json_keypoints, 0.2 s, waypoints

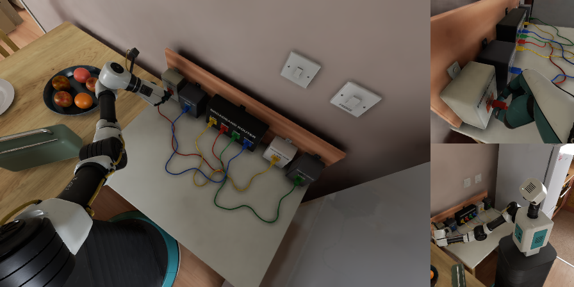R 513 -514 58, 29 -51 -81, -87 -49 0, 3, tips 15 33 124, 17 58 126, 6 44 64, -10 43 57, -21 41 52. Base. Camera -53 -416 787, 34 -23 -91, -43 -90 7
{"arm": {"points": [478.9, -452.8, 155.3, 523.2, -508.4, 57.9, 503.2, -519.7, 58.0], "thumb": [15.0, 33.0, 123.6], "index": [16.9, 57.6, 126.2], "middle": [6.5, 44.4, 63.8], "ring": [-10.2, 42.8, 56.9], "little": [-21.4, 41.5, 51.7]}, "base": [0.0, 0.0, 0.000]}

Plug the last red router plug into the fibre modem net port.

{"arm": {"points": [491.0, -463.8, 155.8, 535.0, -519.7, 58.7, 517.7, -529.8, 58.7], "thumb": [20.4, 63.9, 109.1], "index": [23.6, 20.7, 105.1], "middle": [6.4, 45.3, 63.5], "ring": [-9.8, 43.0, 56.6], "little": [-21.1, 41.5, 51.1]}, "base": [-0.3, 0.2, 0.000]}
